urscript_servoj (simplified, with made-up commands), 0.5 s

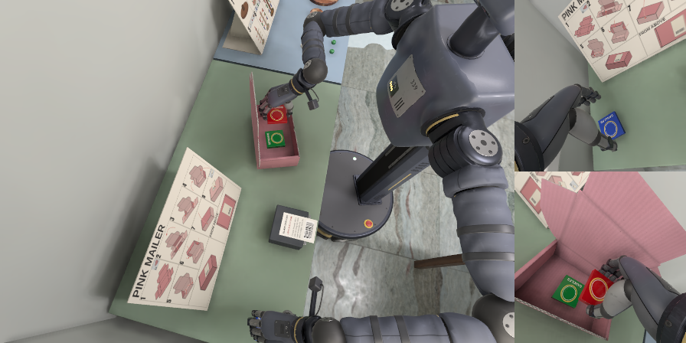R joints 46 37 -65 131 24 -98 70, 438 -95 135, 0 0 -100, 100 4 0, 67, tips 15 6 125, 21 88 125, 4 88 126, -13 87 121, -27 85 109. L joints 96 87 -116 87 98 -34 -9, 500 550 126, 0 -1 -100, -100 9 0, 92, tips 15 7 124, 21 -100 125, 4 -100 125, -13 -100 122, -28 -101 104. Torso joints 690. Base. Camera 546 470 973, -3 -38 -92, -100 6 1
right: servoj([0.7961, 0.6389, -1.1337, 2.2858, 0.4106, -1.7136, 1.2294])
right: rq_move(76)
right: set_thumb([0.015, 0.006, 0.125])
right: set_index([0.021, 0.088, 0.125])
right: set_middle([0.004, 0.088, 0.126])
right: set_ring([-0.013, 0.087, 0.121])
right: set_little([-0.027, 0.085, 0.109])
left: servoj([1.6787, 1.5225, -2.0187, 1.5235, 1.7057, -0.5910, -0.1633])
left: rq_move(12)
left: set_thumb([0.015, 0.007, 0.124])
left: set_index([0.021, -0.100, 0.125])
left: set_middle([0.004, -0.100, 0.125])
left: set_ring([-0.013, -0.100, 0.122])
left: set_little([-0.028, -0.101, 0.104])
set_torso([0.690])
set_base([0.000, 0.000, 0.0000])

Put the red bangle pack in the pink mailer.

right: servoj([0.6940, 0.5352, -1.2789, 2.0897, 0.2015, -1.5634, 1.2842])
right: rq_move(115)
right: set_thumb([0.014, 0.016, 0.125])
right: set_index([0.020, 0.082, 0.125])
right: set_middle([0.004, 0.086, 0.125])
right: set_ring([-0.012, 0.085, 0.121])
left: servoj([1.6776, 1.5226, -2.0205, 1.5258, 1.6992, -0.5872, -0.1579])
